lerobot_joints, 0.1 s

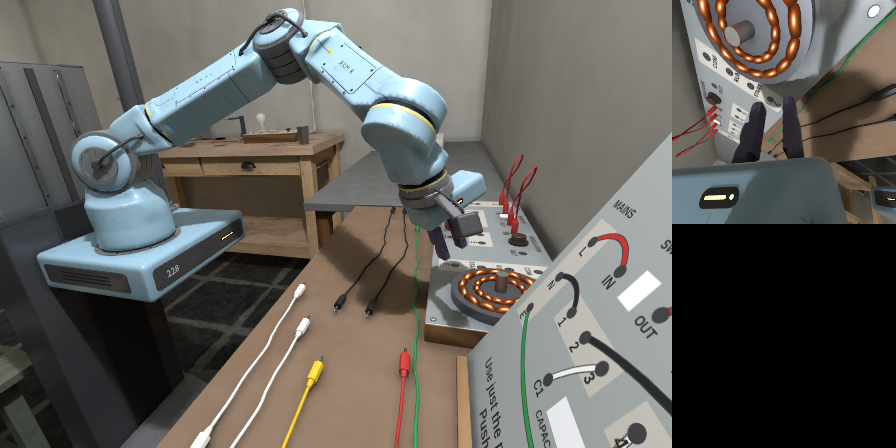R joints -23 62 -57 86 -80 -74 13, 696 -40 92, 29 21 -93, -70 -62 -36, 21. Torso joints 509. Base. Camera 693 -494 304, -31 88 -35, 95 31 -7
{"j1.pos": -23.1, "j2.pos": 61.7, "j3.pos": -57.4, "j4.pos": 86.1, "j5.pos": -80.2, "j6.pos": -74.5, "j7.pos": 12.6, "grip.pos": 29, "t1.pos": 509.3, "forward.pos": 0.0, "left.pos": 0.0, "turn_left.pos": 0.0}

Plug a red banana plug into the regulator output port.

{"j1.pos": -16.7, "j2.pos": 61.6, "j3.pos": -54.3, "j4.pos": 82.6, "j5.pos": -82.8, "j6.pos": -80.7, "j7.pos": 22.1, "grip.pos": 29, "t1.pos": 509.3, "forward.pos": 0.0, "left.pos": -0.1, "turn_left.pos": 0.0}
